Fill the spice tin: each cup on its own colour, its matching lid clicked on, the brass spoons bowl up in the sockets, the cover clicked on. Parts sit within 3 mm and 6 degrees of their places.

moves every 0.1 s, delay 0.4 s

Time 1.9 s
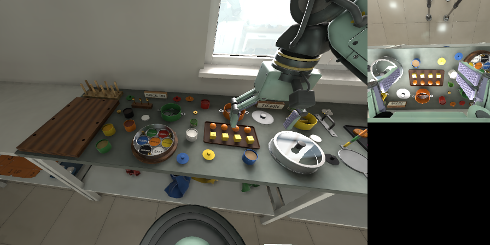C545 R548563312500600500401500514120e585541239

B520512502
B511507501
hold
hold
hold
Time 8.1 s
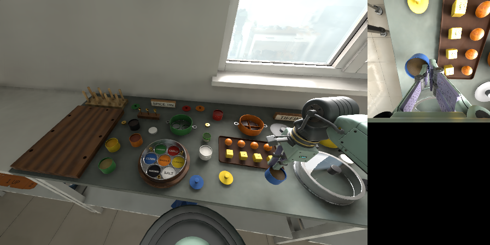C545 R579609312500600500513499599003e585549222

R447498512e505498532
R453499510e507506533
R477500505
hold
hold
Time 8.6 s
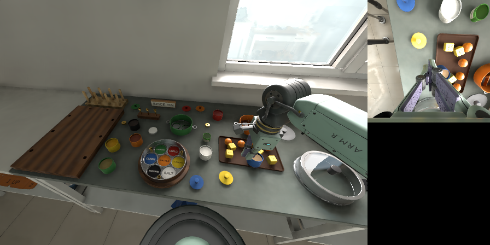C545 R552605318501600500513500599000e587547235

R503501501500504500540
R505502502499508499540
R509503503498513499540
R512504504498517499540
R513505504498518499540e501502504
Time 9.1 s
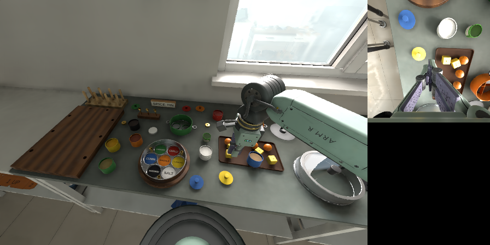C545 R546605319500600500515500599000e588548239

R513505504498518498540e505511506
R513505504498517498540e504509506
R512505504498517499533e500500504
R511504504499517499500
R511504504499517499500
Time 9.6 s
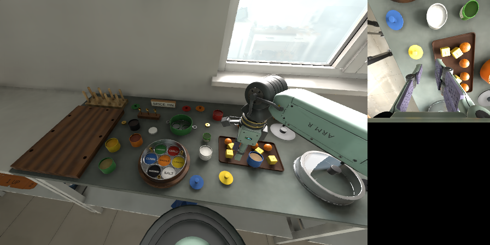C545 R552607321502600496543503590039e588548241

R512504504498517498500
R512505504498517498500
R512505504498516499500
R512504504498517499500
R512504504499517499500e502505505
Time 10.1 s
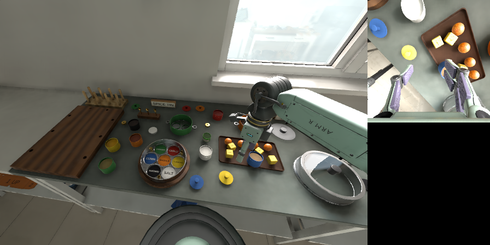C545 R558610323502600492569504572072e588547243

R512504504499517498500e506515504
R511505504498516499500
R511505504498517499500
R512504504498517498500
R512504504498517498500
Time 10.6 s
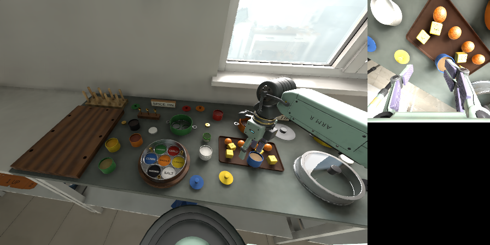C545 R565612325501599488588505547072e589549246

R512504504499517499500
R512505504499517499500
R512505504498517499500
R512505505498518499500
R510504504498515499500
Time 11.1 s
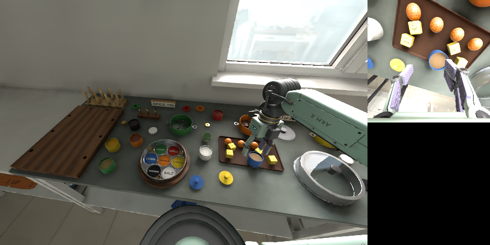C545 R571615328499599484599504517072e589549248

R508503502499511499500
R504501501500505499500
hold
hold
R500500500500500500500
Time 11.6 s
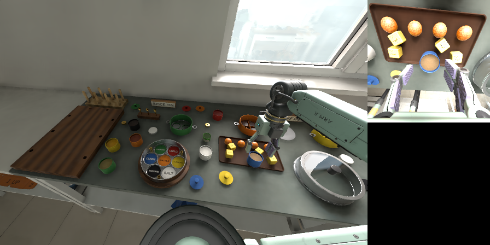C545 R577617330495598482599502488072e589549251

R500501500
R499507499499500500500
R498514498498500500500
R499516497
R499514498
R499509498
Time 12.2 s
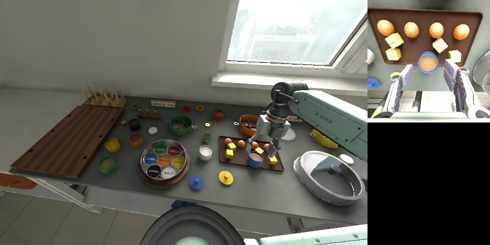C545 R577618330496598482599502487072e589549251

R499506499
hold
hold
R500500500500500499460
R500500500500500499460
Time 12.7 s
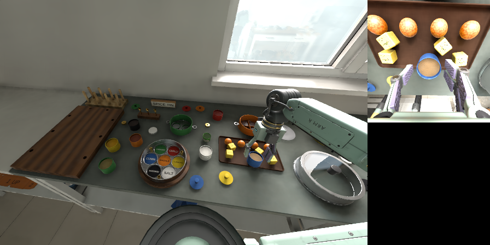C545 R576624328496598480599502487072e590552252

R500500500500500500460
R500500500500500500460
R501500500500500500460
R500500500500500500490
R500500500500500500490
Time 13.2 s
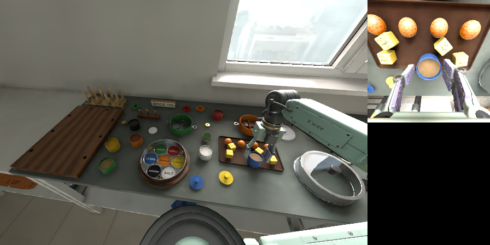C545 R576624328496598480599501487058e589552252

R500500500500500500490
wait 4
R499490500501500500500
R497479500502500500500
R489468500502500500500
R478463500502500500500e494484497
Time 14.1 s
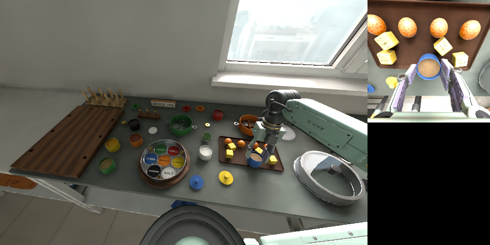C545 R576624328496598480599501487054e589552252

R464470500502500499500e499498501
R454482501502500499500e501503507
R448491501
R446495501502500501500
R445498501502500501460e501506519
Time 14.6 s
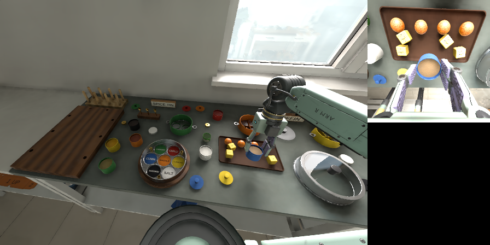C545 R567609328497599484599500487055e588546250

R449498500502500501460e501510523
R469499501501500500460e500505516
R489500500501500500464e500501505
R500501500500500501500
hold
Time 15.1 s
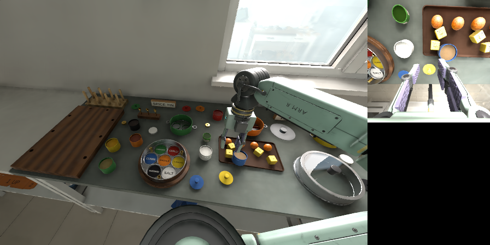C545 R540606329498599488599500487036e587547258

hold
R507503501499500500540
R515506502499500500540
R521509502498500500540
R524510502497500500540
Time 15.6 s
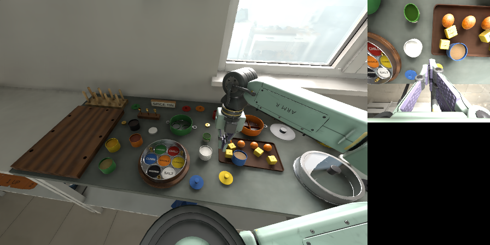C545 R537607329498599488599501487000e587547260

R526511503497500500540
R527512503498500500540
R527512503498500500540
R525511503497500500536
R521509503
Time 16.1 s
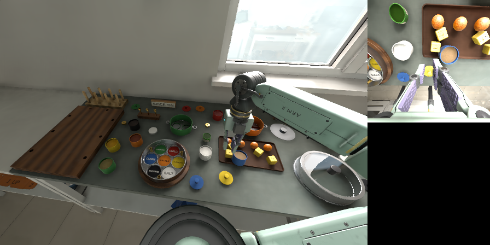C545 R548611330497599484599500487027e589551258

R517508502498500500500
R510504501
hold
R500500500
hold
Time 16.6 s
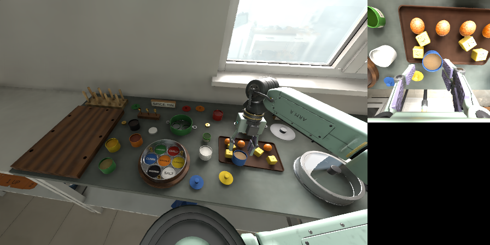C545 R560617331497598480599501487071e590555258

hold
hold
R500507499
R500514498499500501500
R499516497
R499514498
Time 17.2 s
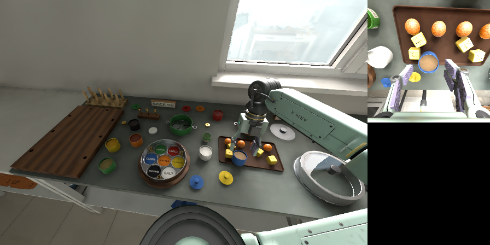C545 R561617332497598480599500487072e590555258

R500509498
R500506499
hold
hold
R500500500500500500460
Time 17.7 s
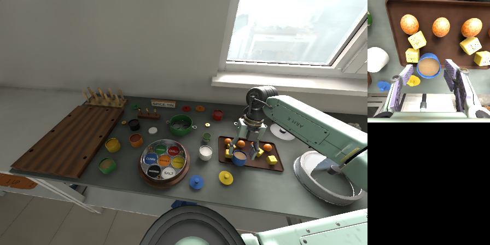C545 R560624330496598479599501487072e591558258

R500500500500500500460
R500500500500500500460
R500500500500500500460
R500500500500500500460
R500500500500500500490
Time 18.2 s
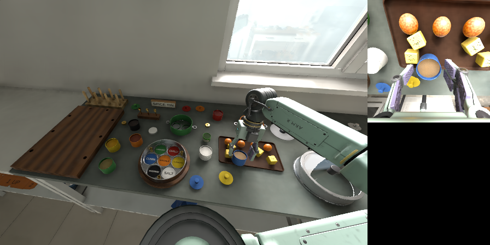C545 R560625330496598479599501487064e591558258

R500500500500500500490
R500500500500500500490
hold
hold
hold
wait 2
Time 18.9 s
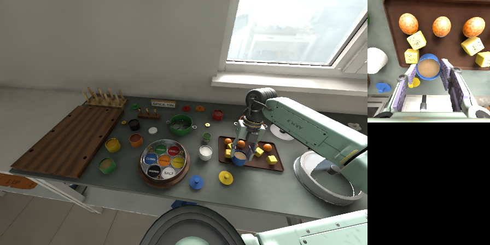C545 R560625330496598479599501487055e591558258

hold
hold
R500501499
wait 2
R500498499
R500495498501500500500
R500492495506500499500
R499492491511500497500
R499493490514500497500
R499495491514500498500
R500498495508500499500
R500500498
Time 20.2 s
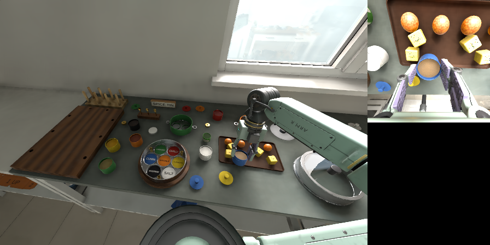C545 R560622328498599487599500487055e591557251

hold
hold
R492497494
R482495488
R471492484
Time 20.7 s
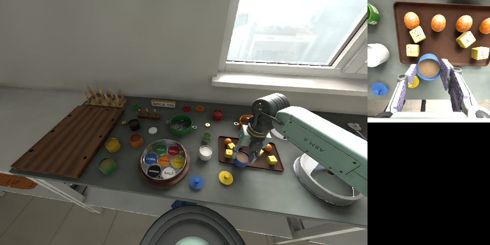C545 R560621325500600500599500487055e591558241

R464491483
R459491489
R457492496
R455493501
R454494504
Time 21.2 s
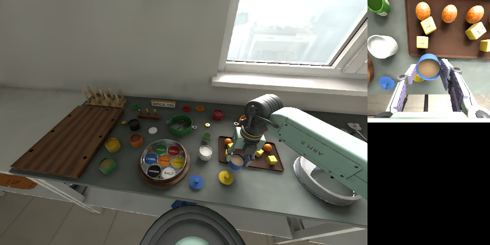C545 R549618319501600500599499487055e590555239

R455495505e495490539
R454495507e496500545
R453495507e495507550
R453497507e490501550
R454498508e484495549
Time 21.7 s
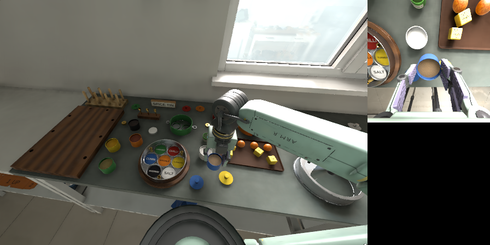C545 R525615319501600500599499487055e588548255

R454498508e482504553
R454498508e479505551
R454499509e473496547
R454499508e472501546
R453498508e469509548
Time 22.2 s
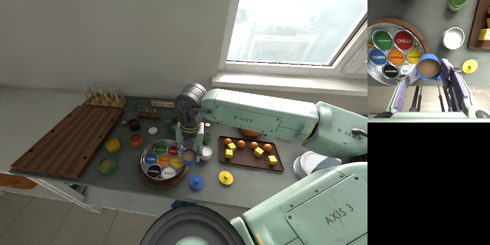C545 R501613323501600500599499487055e581548283

R454498508e465505543
R456499508
R463499506
R473499505
R486499503
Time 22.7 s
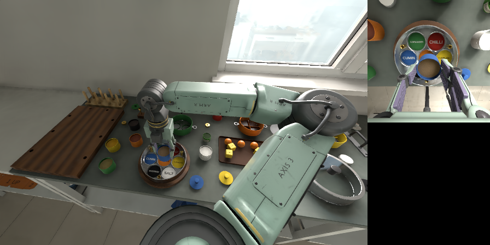C545 R476612327501600499599499487055e563549308

hold
R500499500
hold
R500501500
R501508499
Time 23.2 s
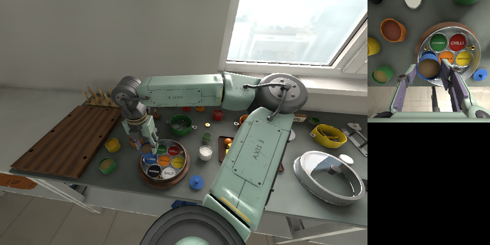C545 R464612329501600500599499487055e553547316

R501515499501499501500
R501518499
R501517499500500500500
R500514500
R499512500
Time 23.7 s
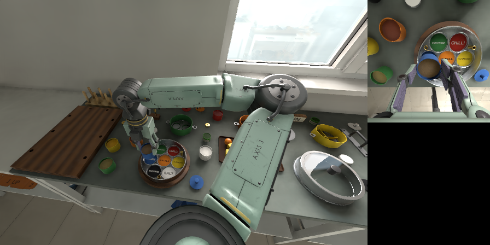C545 R464615329500600500599500488055e553549316

R500509500
R500507500
R500504500
hold
hold
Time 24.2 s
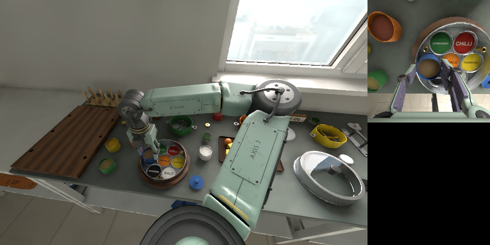C545 R464623329500600500599500488055e553551318

R500500500500500500510
R500500500500500500508
hold
hold
hold
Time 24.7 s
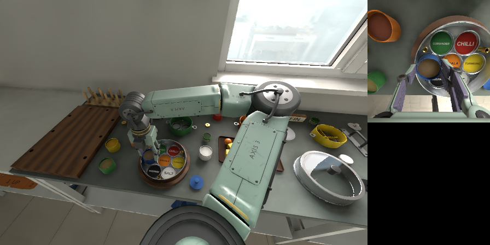C545 R464623329500600500599500488055e553552318

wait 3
R503491500
R507482501500499500471
R520480503500497500500
R533484505500495500500e529503477
R544489507500494500500e535509471
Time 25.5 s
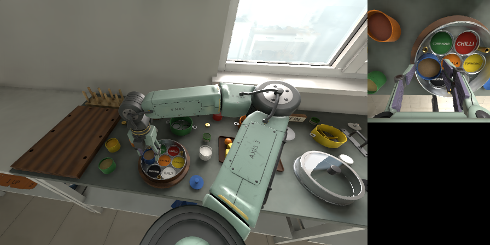C545 R464623329500600500599500488063e554551317

R550493508500493500500
R553496509500493499500
R553497509500492499500
R554498509499492499500
R553499508499493499500
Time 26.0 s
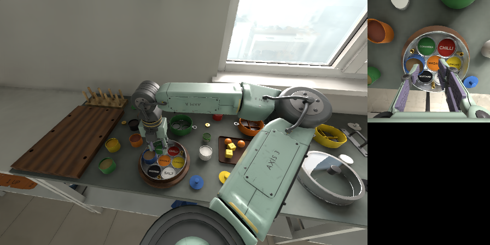C545 R480615332499600501600501495035e569553304

R552500508500493500500
R553501508500492500500
R554503509500492499500
R552504509500493499500e512514472
R553505509500493499500e510516475
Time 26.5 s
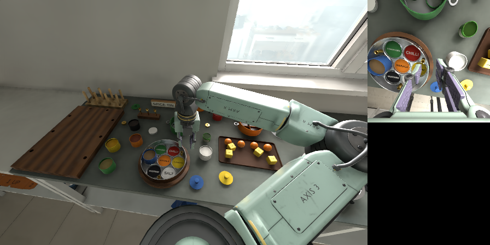C545 R508613336499600500600501509034e584560283

R552506508500493499500e508513477
R551509508501493499500
R547513507500493499500
R537514506500494499500
R524512504
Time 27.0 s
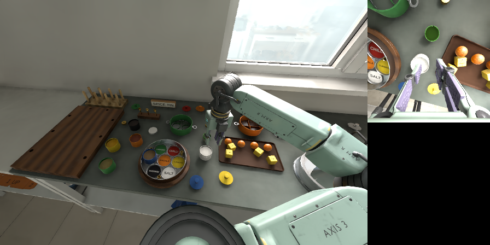C545 R536615341499600500597501523034e591567268

R511507502
R503502501500499499500
hold
R500500500500500500500
hold
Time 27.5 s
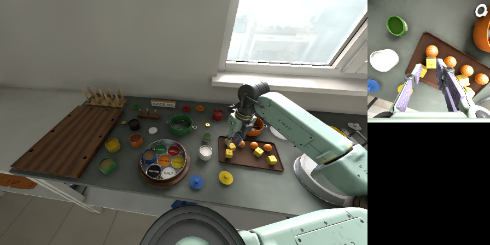C545 R556621344499600500595501532034e592572262

R500503501
R500507501
R500511501
R500511500
R500510500
